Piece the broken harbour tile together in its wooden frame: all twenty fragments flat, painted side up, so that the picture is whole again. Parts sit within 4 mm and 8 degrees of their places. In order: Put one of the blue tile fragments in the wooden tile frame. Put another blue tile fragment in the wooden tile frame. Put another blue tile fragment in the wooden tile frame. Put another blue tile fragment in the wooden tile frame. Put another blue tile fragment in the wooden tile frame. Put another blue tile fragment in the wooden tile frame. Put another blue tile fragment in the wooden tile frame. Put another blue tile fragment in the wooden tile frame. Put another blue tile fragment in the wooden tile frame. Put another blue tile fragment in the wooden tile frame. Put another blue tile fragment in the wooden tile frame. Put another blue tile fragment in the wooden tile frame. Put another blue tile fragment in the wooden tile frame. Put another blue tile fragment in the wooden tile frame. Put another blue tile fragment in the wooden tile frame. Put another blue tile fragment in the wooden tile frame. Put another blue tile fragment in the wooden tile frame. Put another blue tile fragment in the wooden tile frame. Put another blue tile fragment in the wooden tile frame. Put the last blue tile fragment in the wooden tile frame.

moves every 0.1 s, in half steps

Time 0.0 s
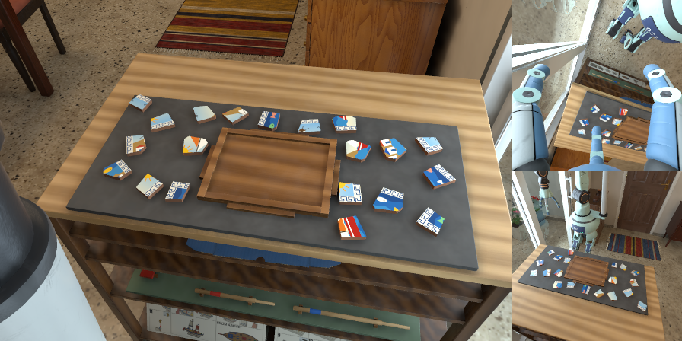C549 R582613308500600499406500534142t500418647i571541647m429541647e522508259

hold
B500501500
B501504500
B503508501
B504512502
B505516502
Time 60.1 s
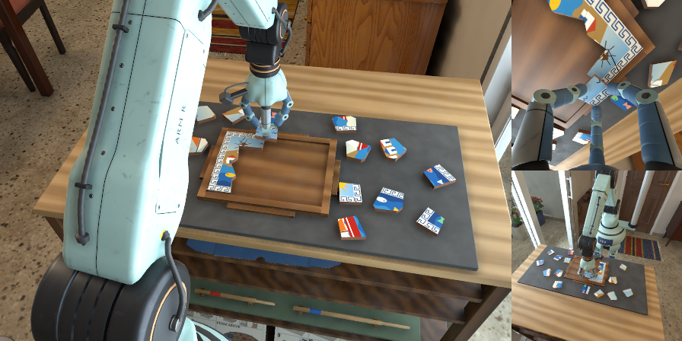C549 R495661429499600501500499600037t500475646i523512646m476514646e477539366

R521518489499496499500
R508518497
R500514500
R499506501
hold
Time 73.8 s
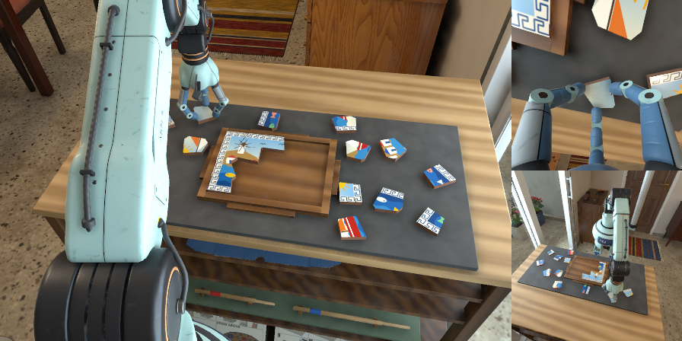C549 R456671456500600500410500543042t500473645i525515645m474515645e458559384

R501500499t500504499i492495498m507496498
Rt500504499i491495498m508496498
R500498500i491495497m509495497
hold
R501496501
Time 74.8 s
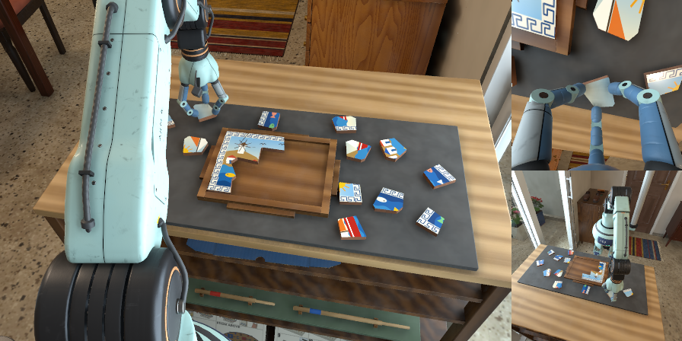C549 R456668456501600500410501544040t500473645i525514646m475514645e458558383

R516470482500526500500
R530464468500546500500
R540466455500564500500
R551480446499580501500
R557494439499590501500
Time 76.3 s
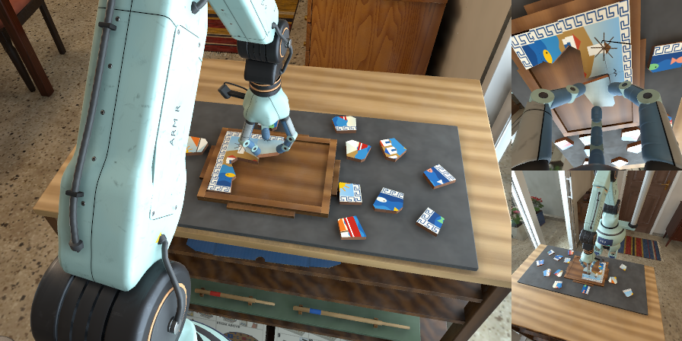C549 R495662415500600500582500557040t500473645i524514646m475514645e476533360

R507518493
R501516499
R500510500500500500500
hold
hold
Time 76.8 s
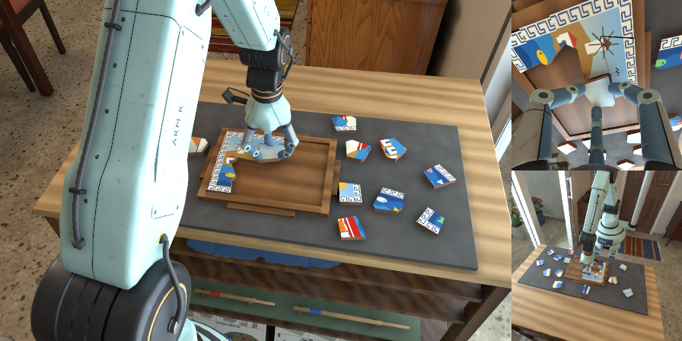C549 R495665415500600500584500555040t500473645i524514646m475514645e477534362

R501502501500504500500
R503504503500508500500t500504499i493496498m506497498
R503510503500508500500i494496498m505497498
R500514503t500503499i494497498
R500514503500500500500i495497498m504498499
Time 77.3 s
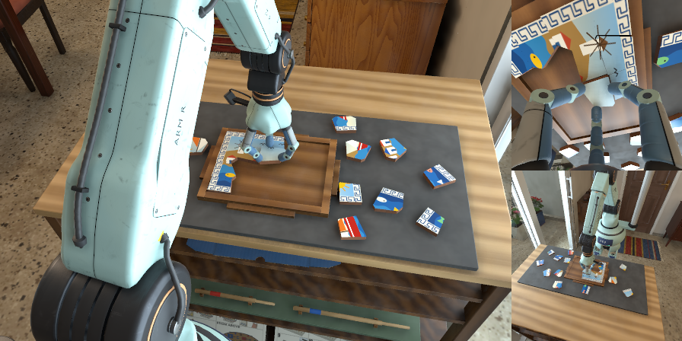C549 R495667415500600500586500551040t500472646i524514646m475514645e477536363

R499508504
hold
Rt500502499i495498498
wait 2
Rt500501500i497498499m502499499
Rt500497500i502501500m498501500
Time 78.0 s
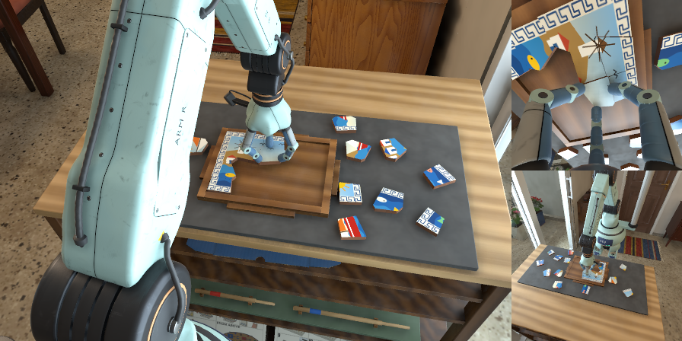C549 R495668416500600500586500551040t500472646i524514646m475514646e478537364

R500498500t500492501i507504501m494504501
R500494500t500491501i509505501m492505501
R500488500m494504501
R497478500
R485470508500502500500
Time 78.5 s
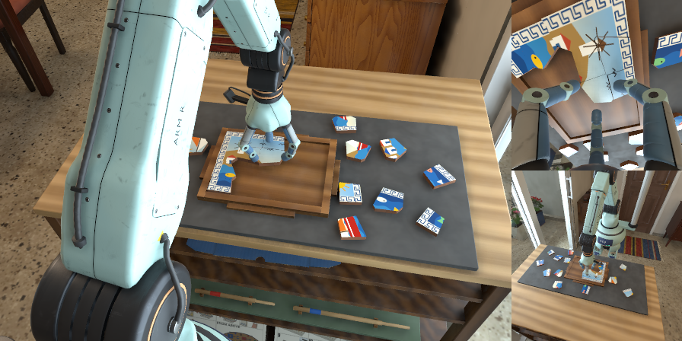C549 R495665416500600500586500551058t500463647i532518646m468518647e477535362

R465468517500506500500
R439478533500512500500
R415492547500518500500
R396502559500520500500
R383502563499522501500
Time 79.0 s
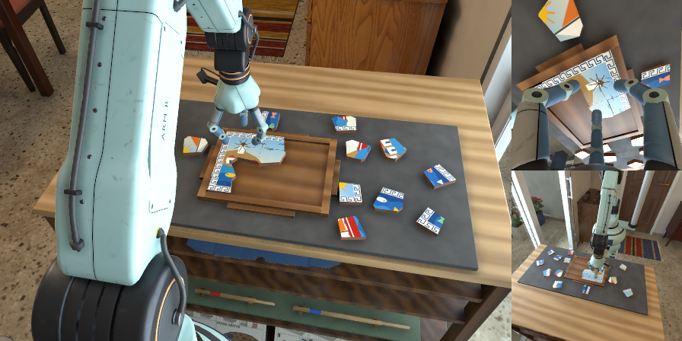C549 R477660426501600500592499540059t500463647i532519646m468519647e468535365

R376500568500524503500
R376500568501526501500
R376500568501526501500
R378502566501524501500
R394508557501520501500
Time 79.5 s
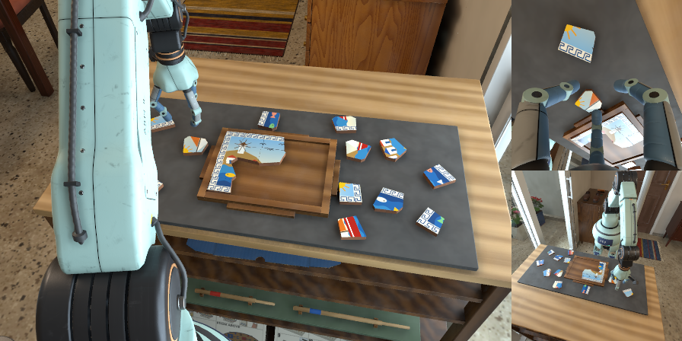C549 R443661444501600499599499517059t500463647i532519646m468519647e452545374

R415514547501516501500
R443522532501512501500
R467530518501508501500
R488534507
R497532503
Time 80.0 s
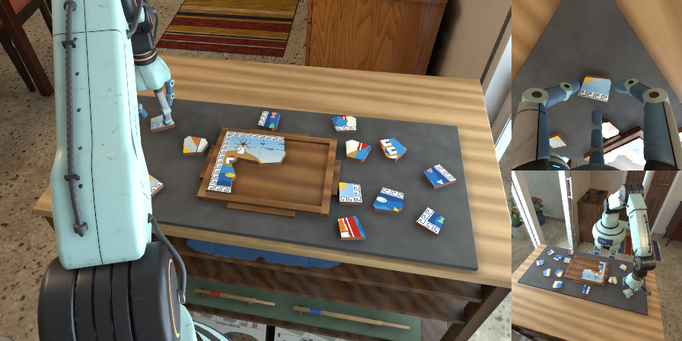C549 R429667451500600500600500507059t500463647i532519646m468519647e445555380

R501526501
R500518500
R500510500
hold
hold
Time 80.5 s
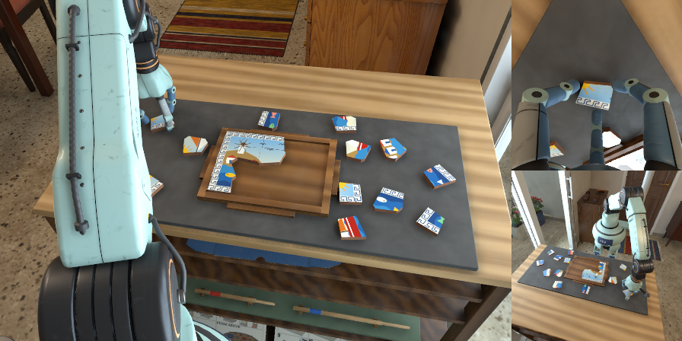C549 R429671451500600500600500507059t500463647i532519646m468519647e445557382

hold
Rt500505500i496498500m504497500
hold
Rt500505500i496498500m504497500
Rt500505500i496498500m505498500
Rt500501500i496498500m505498500
Rt500501500i499499500m501500500
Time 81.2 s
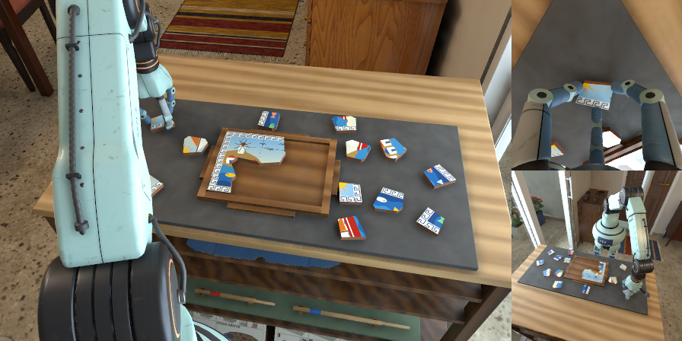C549 R429671451500600500600500507048t500468647i528516647m473515647e445557382

Rt500504498i495497498m505497498
Rt500507498i493496497m507496497
R500500500
Ri494496498m507496498
R500502500t500504499i495497499
R500500500t500504499i494497499m507497498
Ri493496498m508496497
R500500500t500504499i492496497m509496497
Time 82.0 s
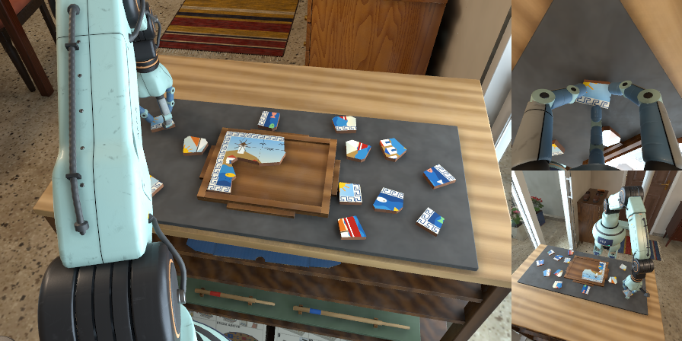C549 R429671451500600500600500507039t500474645i525514646m476513646e445557382

R500498500t500505499i491495497
R500496500
Rt500505498
R500496500m509496497
R500492500
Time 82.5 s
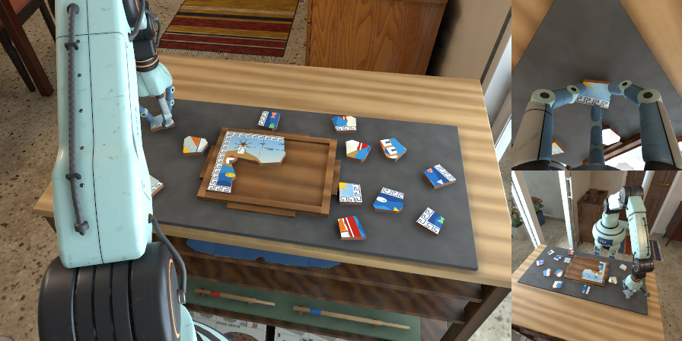C549 R429670451500600500600500507038t500474645i525513646m476513646e445556381

R500488500
R507480498500494500500
R520472494500480500500
R541466486500462500500
R564464475500442500500
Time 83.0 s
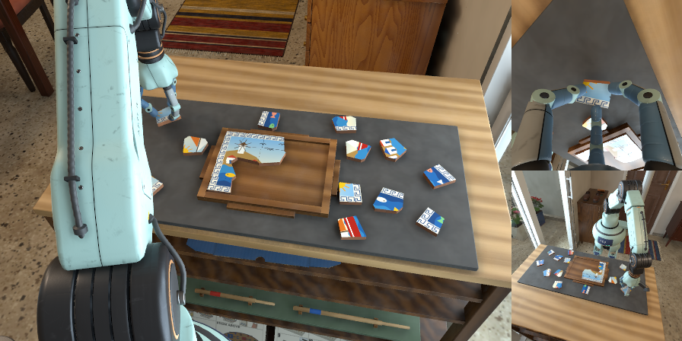C549 R435663449500600500596500528038t500474645i525513646m476513646e448551379

R584472469500422500500
R599486464499408499500
R606498463499400499500
R608500461499398499500
R608500461499398499500
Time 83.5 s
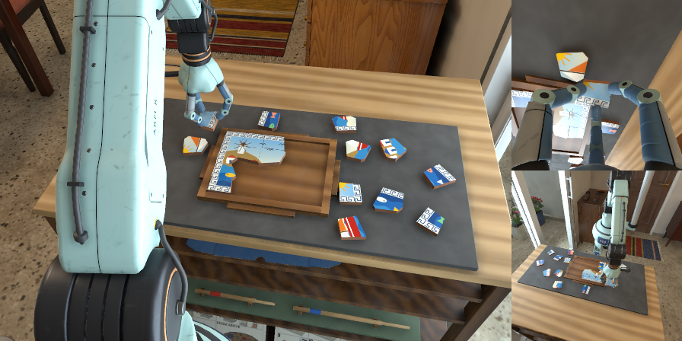C549 R463660439500600500539500592038t500474645i525513646m476513646e460542372

R608500461499398499500
R608500461499400499500
R606498463500400500500
R606500463500400500500
R608500461500398497500
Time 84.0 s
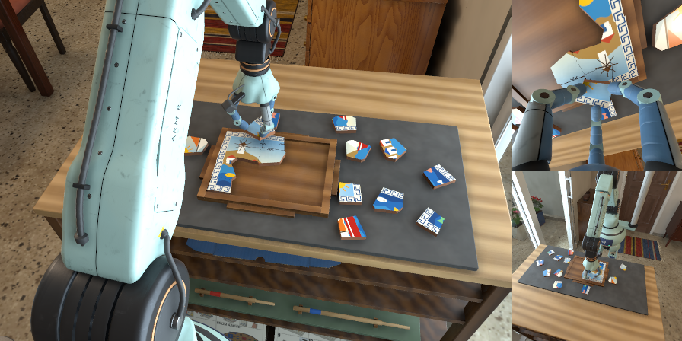C549 R492660429499600500449500586038t500474645i525513646m476513646e474539367

R601500463500404497500
R583500470499420499500
R562504478499440499500
R539512487500462497500
R520518494500480497500
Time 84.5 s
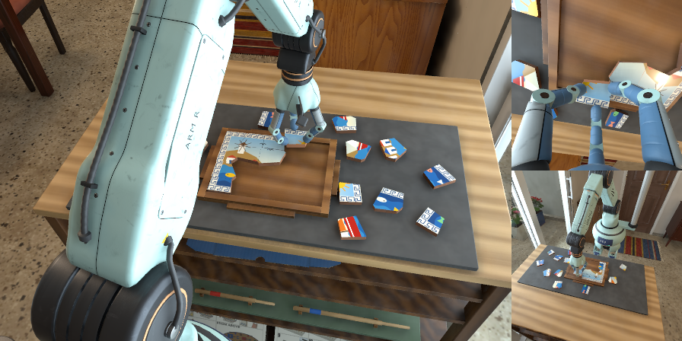C549 R510662423500600500410500544038t500474645i525513646m476513646e483539364

R506520497
R500514500
hold
R500500500
R500500500
hold
R499500501t500504498i492497497m508496497
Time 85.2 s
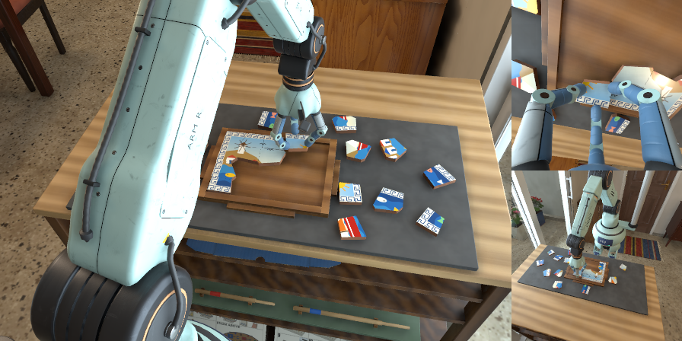C549 R510665423501600499410501543038t500474645i525513646m476513646e484541365

R497502503500502500500t500503499i493497498m507497498
R497508503m506497498
R499514501500502500500i494498498
R499516501t500502499m506498498
R497512503
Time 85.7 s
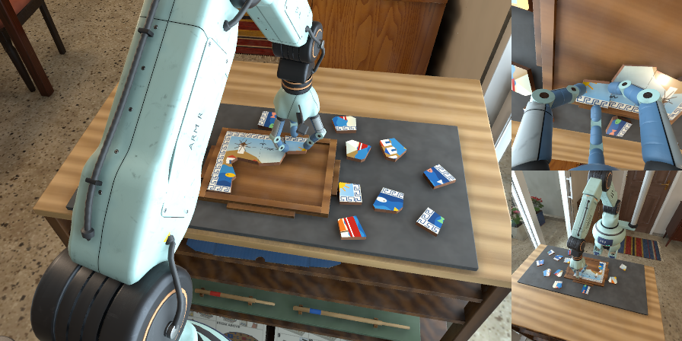C549 R510668423501600499410501544039t500474645i525513646m476513646e484542367

R497506503i495498498m505498498
hold
hold
Rt500502500
R500498500t500498500i499500499m501501499
R500496500t500492501i505504500m494504500
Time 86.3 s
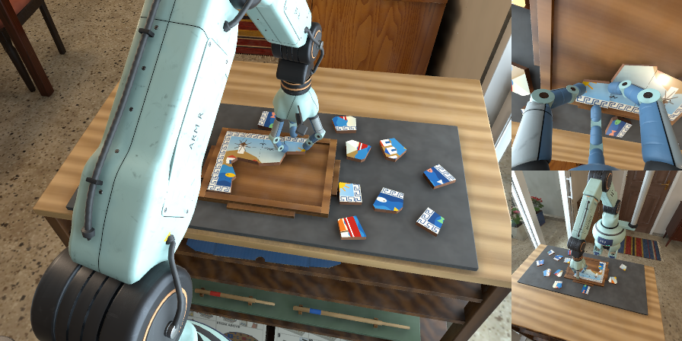C549 R509668424501600499410501544039t500472645i525513645m477513645e484543367

R499494499t500488501i509507501m490507501
R499488499t500489501m490506501
R503478500500502500500i506504501
R517470499500512500500m497502500
R534468499501526501500
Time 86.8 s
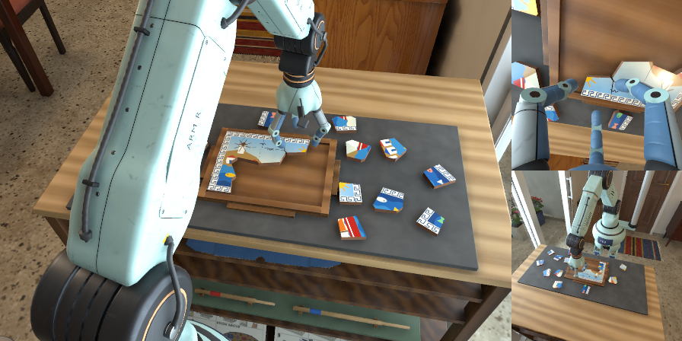C549 R512662424501600500413501549063t500460647i534520647m466519646e484541365

R561478497500546503500
R586492496499564501500
R607500494500580500500
R619500493500590500500
R624500493500594500500
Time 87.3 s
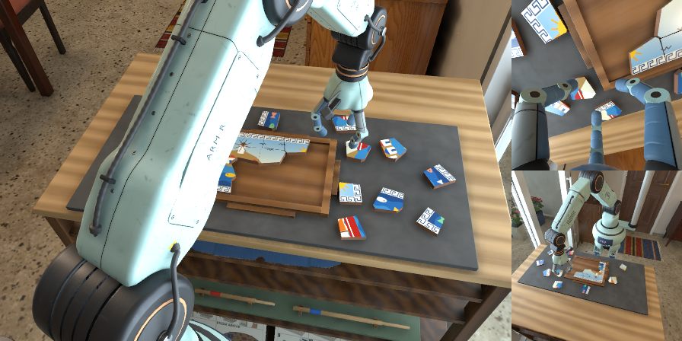C549 R538660422499600499465500594064t500460647i534520647m466520646e496546364

R621502493499592499500
R607508494500582497500
R585516494501566499500
R558524497501546499500
R534532499501526499500
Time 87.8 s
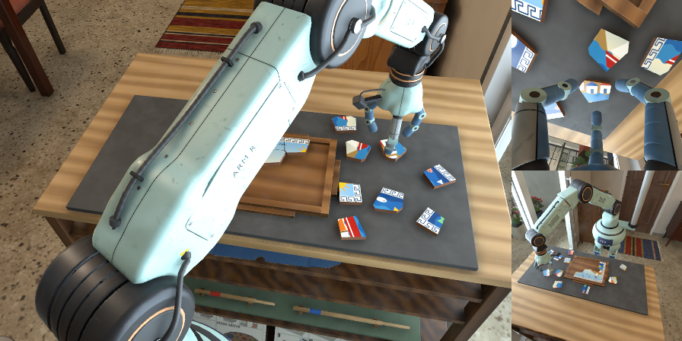C549 R561665421499600499526501597064t500460647i534520647m466520646e509559364

R516532501501512499500
R504530501
R500524500
R500518500
R500510500
